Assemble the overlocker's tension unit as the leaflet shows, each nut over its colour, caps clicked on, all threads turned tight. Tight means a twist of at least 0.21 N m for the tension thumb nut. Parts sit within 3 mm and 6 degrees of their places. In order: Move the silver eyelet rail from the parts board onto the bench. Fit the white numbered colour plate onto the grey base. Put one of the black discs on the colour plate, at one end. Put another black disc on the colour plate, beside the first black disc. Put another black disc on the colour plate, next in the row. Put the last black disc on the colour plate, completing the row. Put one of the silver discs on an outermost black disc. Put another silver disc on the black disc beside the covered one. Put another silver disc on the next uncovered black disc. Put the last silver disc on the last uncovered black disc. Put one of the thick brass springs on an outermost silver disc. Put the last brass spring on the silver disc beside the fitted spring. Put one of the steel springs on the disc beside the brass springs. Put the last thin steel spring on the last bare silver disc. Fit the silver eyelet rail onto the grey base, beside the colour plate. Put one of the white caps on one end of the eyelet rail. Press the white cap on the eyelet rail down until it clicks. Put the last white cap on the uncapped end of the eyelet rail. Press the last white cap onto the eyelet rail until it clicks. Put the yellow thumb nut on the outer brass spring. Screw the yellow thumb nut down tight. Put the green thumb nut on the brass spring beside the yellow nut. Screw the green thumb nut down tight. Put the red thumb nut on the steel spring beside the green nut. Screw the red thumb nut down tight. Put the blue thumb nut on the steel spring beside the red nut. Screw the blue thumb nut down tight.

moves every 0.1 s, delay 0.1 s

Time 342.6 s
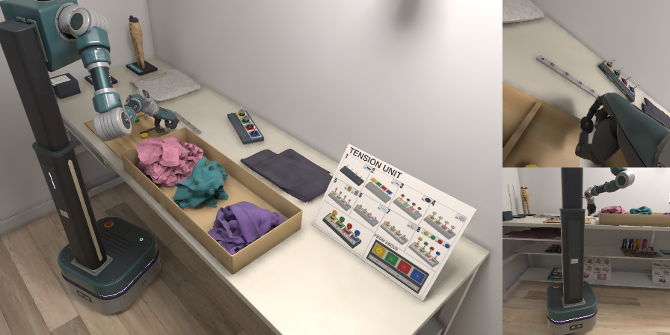C537 R413746645500600500585500553014t517526607i517567607m506544563r490542557l479541551e391681549

R551482508r500502499l500501500e537486506
R552485508501500499500e534485507
R553486508501500498500e533485508
R553487507501500498500e531485508
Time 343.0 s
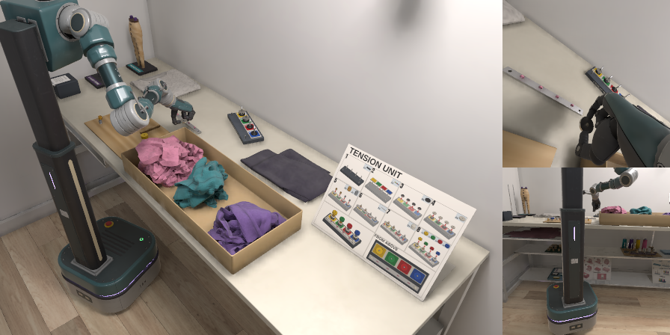C537 R434739648501600501585498553015t517526607i517567607m506545563r490543556l478542551e406675552

R553490507e529486510
R554493507501500499500e527487512
R554495508501500498500e524489514
R554497507e522491516
